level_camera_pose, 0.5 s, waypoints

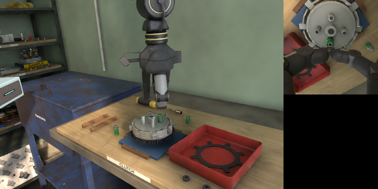R 35 238 593, 0 100 0, -5 0 100, 3, tips 0 -15 158, 30 101 174, 0 11 160, -30 101 173. Camera 371, -2 32 95, 100 7 0
R509560398500600500495500600003t500500500i500500500m500500500r500500500

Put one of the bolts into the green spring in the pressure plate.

R509562398500600499494501600000t500503498m500496498
